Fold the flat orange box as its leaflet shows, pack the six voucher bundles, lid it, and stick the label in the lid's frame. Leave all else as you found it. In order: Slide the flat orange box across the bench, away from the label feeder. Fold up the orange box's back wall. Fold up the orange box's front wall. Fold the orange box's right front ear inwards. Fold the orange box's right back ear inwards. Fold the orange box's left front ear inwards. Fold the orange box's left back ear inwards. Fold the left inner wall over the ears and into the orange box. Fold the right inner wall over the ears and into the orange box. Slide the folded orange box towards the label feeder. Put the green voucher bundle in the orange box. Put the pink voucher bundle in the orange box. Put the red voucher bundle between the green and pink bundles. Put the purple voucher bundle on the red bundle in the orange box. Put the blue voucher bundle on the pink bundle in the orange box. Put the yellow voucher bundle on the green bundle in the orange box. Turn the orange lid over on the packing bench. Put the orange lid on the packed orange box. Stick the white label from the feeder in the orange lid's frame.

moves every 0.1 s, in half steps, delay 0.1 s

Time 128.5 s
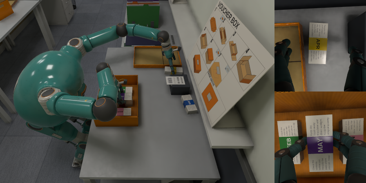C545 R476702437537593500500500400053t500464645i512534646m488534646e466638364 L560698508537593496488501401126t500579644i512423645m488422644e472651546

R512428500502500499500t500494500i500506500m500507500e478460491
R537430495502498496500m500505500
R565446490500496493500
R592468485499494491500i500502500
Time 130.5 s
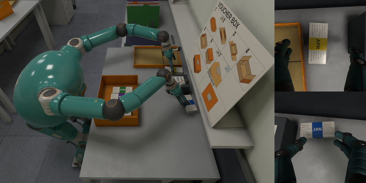C545 R563694427558581509514500401066t500458645i512541646m488541646e473650373 L559698508537593496488501401126t500579644i512423645m488422644e472651546

hold
Rt500496500i500504500m500504500 Lt500493502i500503502m500503502
Rt500488500i500512500m500513500 Lt500485502i500511502m500511502
Rt500481500i500520500m500520500 Lt500487501m500512502
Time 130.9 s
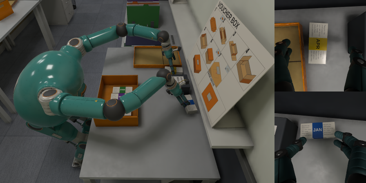C545 R563694427558581509514500401068t500457645i512542646m488542646e473650373 L559698508537593496488501401126t500577644i512423645m488422645e472651546

Rt500475500i500525500m500523500 Lt500490500i500512501m500511501
Rt500475498i500526497m500523498 Lt500493500i500512500m500512500
Rt500482497i500518497m500519497 Lt500495500i500511500m500512500
Rt500490497 Lt500496500i500511500m500511500
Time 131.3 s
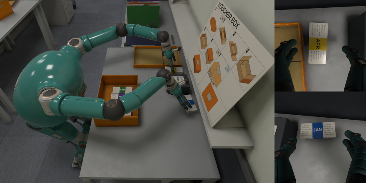C545 R563694427558581509514500401122t500430645i512569646m488567646e473650373 L559698508537593496488501401106t500562646i512439647m488438647e472651546

Lt500496500i500511500m500512500
Lt500494500i500511500m500510500
Lt500492500i500504500m500505500
Lt500491500i500504500m500504500
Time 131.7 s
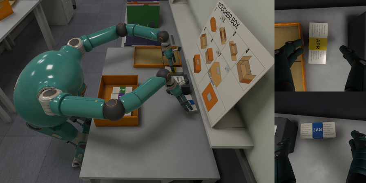C545 R563694427558581509514500401126t500420642i512579644m488579644e473650373 L559698508537593496488501401086t500556646i512452647m488452647e472651546

Lt500497500i500501500m500501500
Lt500495500i500508500m500508500
Lt500500499i500501500m500501500
Lt500499500i500501500m500501500
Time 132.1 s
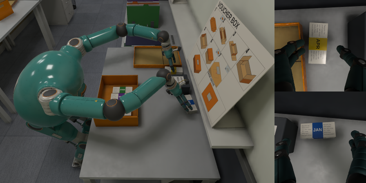C545 R563694427558581509514500401126t500420642i512579644m488579644e473650373 L559698508537593496488501401076t500549646i512456647m488456647e472651546

Lt500498500i500498500m500498500
Lt500497500
hold
Lm500499500
hold
R500504500
R503508501 L501500497
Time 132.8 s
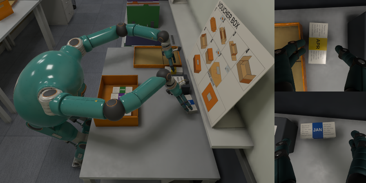C545 R563694427558581509514500401126t500420642i512579644m488579644e473650373 L559698508537593496488501401072t500545646i512457647m488456647e472651546

R504512500
R504512500
R504514500 L502500499
R508518502500498500500 L505504497
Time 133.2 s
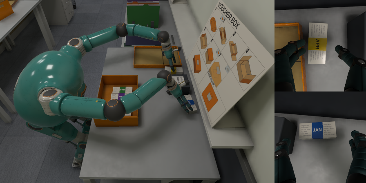C545 R564697427558581509514500401126t500420642i512579644m488579644e473651373 L560698508537593496488501401072t500545646i512457647m488456647e472651546

R513524501 L510512496
R521532503 L517526497
R527538505 L524536497
R525542503 L524542497
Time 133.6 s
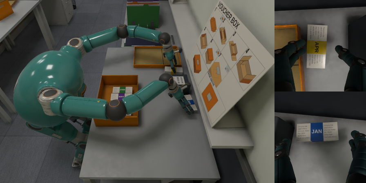C545 R568703428558581509515500401126t500420642i512579644m488579644e474654376 L562702507537593496488500401072t500545646i512457647m488456647e473652544

R521540503 L522540498
R515530502 L513530499
R507520500 L508518497
R503508498 L503508501
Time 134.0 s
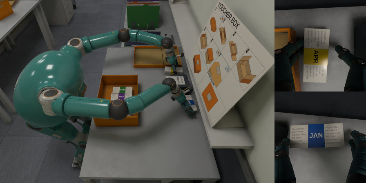C545 R572710428558581509515500401126t500419642i512579644m488579644e476660380 L566709506537593496488500401072t500545646i512456647m488456647e476657539

Rt500501501 L500504500
R500502500
hold
Rt500502501i500495502m500496502 Lt500496500i500504500m500504500
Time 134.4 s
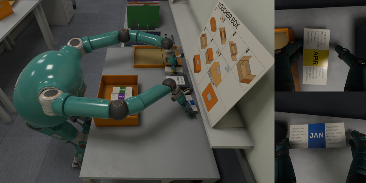C545 R572711428558581509515500401126t500419642i512579644m488579644e476660381 L566710506537593496488501401072t500545646i512456647m488456647e476658539

Ri500487503m500488503 Lt500488500i500512500m500512500
Ri500488502m500488502 Lt500488500m500512500
Ri500493501m500493501 Lt500488500i500512500m500512500
Ri500495500m500495500 Lt500496499i500503499m500503499
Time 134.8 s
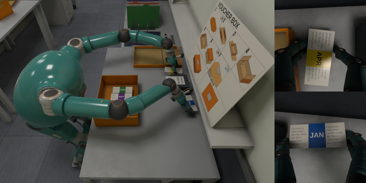C545 R572711428558581509515500401126t500420643i512567647m488567647e476660381 L566710506537593496488500401053t500535646i512466647m488465647e476658539

Rt500505502i500498501m500498501 Lt500485496i500511497m500512497
Rt500516506i500489503m500489503 Lt500472490i500520494m500521494
Rt500529508i500479503m500480503 Lt500467488i500525493m500525493
R500498500t500537507i500470502m500470502 L500496500
R497484499i500470502 L497482499t500467487i500527492m500528492
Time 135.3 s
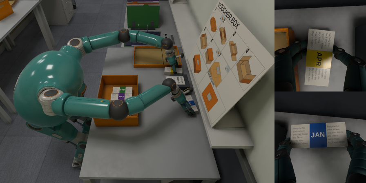C545 R572711428558581509515500401122t500425645i512564648m488564648e476660381 L566710506537593496488500401049t500533645i512467646m488466646e476658539

R489464497500498500500t500538507i500467501m500467501 L492462498
R469434496500492500500 L475436490
R448418492500486500500 L456416476
R426416487500478500500 L438412461500498500500
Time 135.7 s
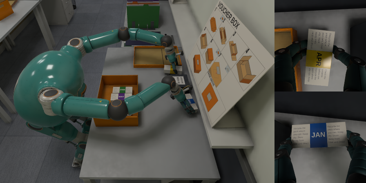C545 R569704428558581510518500402121t500426645i512564647m488564647e475656377 L564702506537593496488501401049t500532645i512467646m488466646e475654541

R409424484500470500500 L426420450498496501500
R398434481500464500500 L413436444e477452524
R391448481500458500500e441470410 L404454442499496503500
R385468478500452500500 L397474442501496502500
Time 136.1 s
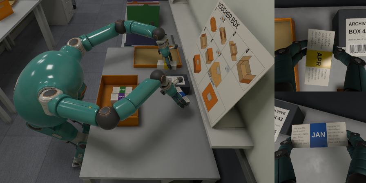C545 R551688425555581522537500407121t500426645i512564647m488564647e467648359 L549686496538592496490500401049t500532645i512467646m488466646e470643546

R380482478500448500500 L393488442501496502500
R380494478501446502500 L390496442499496503500
R378496480501444502500t500536507 L387498441498496501500
R378500480501444502500 L386498439498496501500
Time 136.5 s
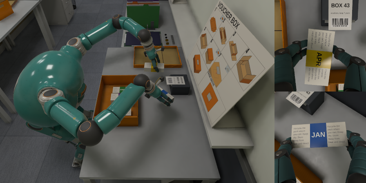C545 R526683421544581540568499426121t500426645i512564647m488564647e452646341 L526682484538592498493501400049t500532645i512467646m488466646e467638550

R380500478500444500500 L389498440499496503500e502478477
R378500480500442500500 L388498438499496503500e503470467
R378498480501444502500 L389498440501496502500
R384498481501446502500 L391498443501496502500
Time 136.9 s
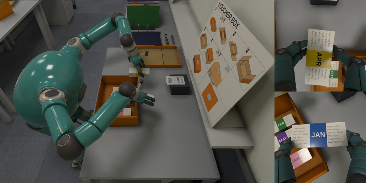C545 R499683417524581553592499460121t500426645i512564647m488564647e437647329 L502682471538592498496500400049t500532645i512467646m488466646e467633546

R395498483501450502500e443488477 L402498449499496503500
R420500489501462502500 L426498461499496503500
R446500494501474502500 L451500474
R475500497500486500500 L475500487
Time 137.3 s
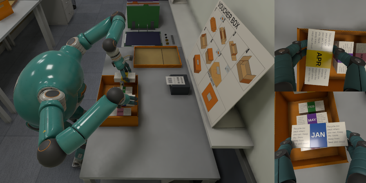C545 R477683413505581559600499493121t500426645i512564647m488564647e425645324 L482682461538592500499500400049t500532645i512467646m488466646e468628536

hold
hold
R500500500499500503500
hold
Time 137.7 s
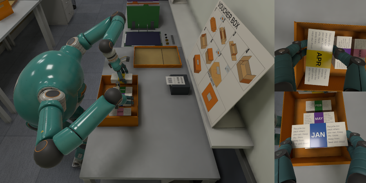C545 R474683413501581559600499499121t500426645i512564647m488564647e423645323 L479682459538593500499500400049t500532645i512467646m488466646e469627533

hold
R500514500 L500514500
R500532500 L499532498
R499554498 L499554498
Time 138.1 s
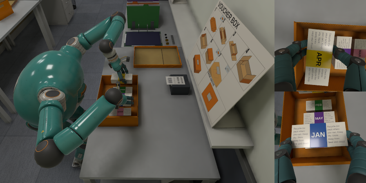C545 R473684413500581559600500499121t500426645i512564647m488564647e424645323 L479683459538593500499500400049t500532645i512467646m488466646e469628533

R501566497 L500568500e513526494
R502566499 L498568501
R500554500t500535507i500467501m500466501 L498554501
R500536500 L498536501
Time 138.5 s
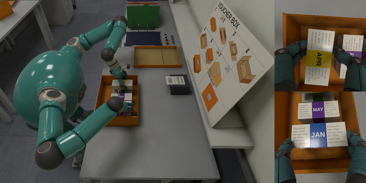C545 R474697413500581559600501499121t500426645i512564647m488564647e423648323 L479696459538593500499500400049t500532645i512467646m488466646e472633532

R500518500 L500518500
hold
hold
R500502500
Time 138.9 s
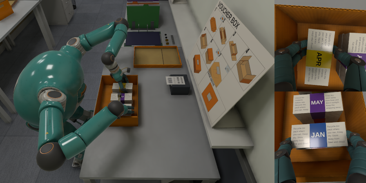C545 R474702413500581559600501500121t500426645i512563647m488564647e424649322 L479701459538593500499500400049t500532645i512467646m488466646e473636532

hold
Rt500526506i500475502m500475502 L500500500t500475492i500521495m500521495
Rt500509503i500492502m500492502 L500498500t500491498i500507499m500507499
R500498500t500499500i500501500m500501500 L500496500t500501500i500499500m500499500
R498488501t500498500i500502500m500502500 L500486500t500502500i500498500m500498500
R498476501t500498500i500503500m500503500 L500472500t500503500i500497500m500497500
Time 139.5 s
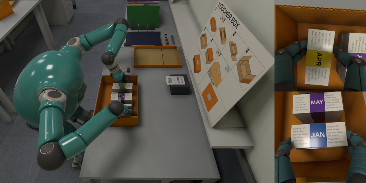C545 R474702413499581559600501500124t500424644i512565647m488565647e424649323 L479701459538593500499500400051t500534645i512466646m488465646e473636532

R500454500t500497499i500504500m500504500 L501448502t500503500i500496500m500496500
R499438498500502500500t500496498i500510498m500510498 L506428506t500507500i500493500m500494500
R497430495499510503500t500499499i500509498m500509498 L522428524501500502500i500495500m500496500
R496436490497520507500t500501500 L538442545500500504500
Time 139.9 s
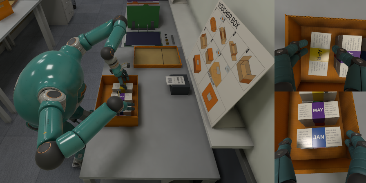C545 R474693412500581559600500499126t500420643i512571647m488571647e423647323 L479691460538593500499500400060t500538645i512462646m488461646e471632534

R495452484496534512500i500503499 L559466567500500504500e472500572
R492470479495546518500 L573488582500500504500e470512580
R488480474492554521500 L578498590500500504500
R490484473492558521500 L580500594501500506500
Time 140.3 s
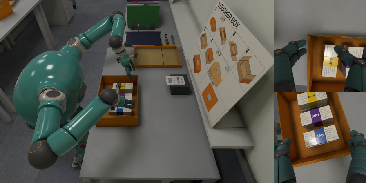C545 R472683409507583555597508475126t500421643i512577645m488577645e418644322 L491683473535594500499500400066t500542645i512459646m488459646e465631548

R490486473492560521500 L582500593500500507500
R490486473492560521500 L581500591500500504500
R491486475492558521500 L578504590500500504500
R491486475492558521500 L577512589500502504500
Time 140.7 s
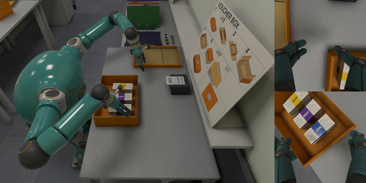C545 R470679403517588545574519435126t500421643i512577645m488577645e413642321 L508682493530595500499500400066t500542645i512459646m488459646e460637560

R491486475492558521500 L576528587500502504500e489518521
R491486475492558521500 L572542585
R493488474492556521500 L565548577501500502500
R494488475491552520500 L561550570501500502500
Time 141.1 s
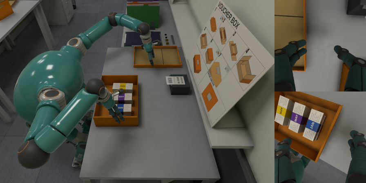C545 R469677398520592533542522412126t500421643i512577645m488577645e413642321 L522687509526597499498500400066t500542645i512459646m488459646e457642565

R495490484493540516500 L547540553501500502500
R496494490496526509500e508492505 L530528536
R499498494499512506500 L513512518
hold
